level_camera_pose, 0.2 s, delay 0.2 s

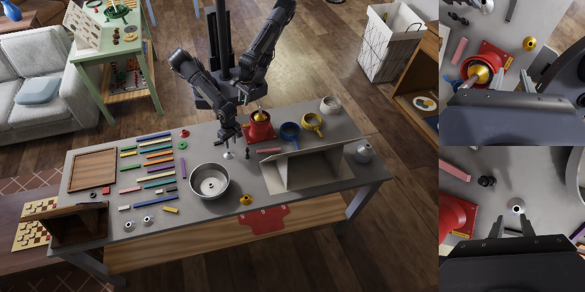R -32 1063 850, 1 100 -1, -78 1 -63, 36. L 45 956 1040, -11 99 -8, -58 0 81, 35. Base. Camera 1151, -6 78 62, 100 8 0
R492766462501600499422501437036 L511739510489599492442500581035 B500500500

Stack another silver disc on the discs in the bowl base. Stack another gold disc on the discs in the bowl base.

R489774460500600500420500440036 L494758513484598492455500589035
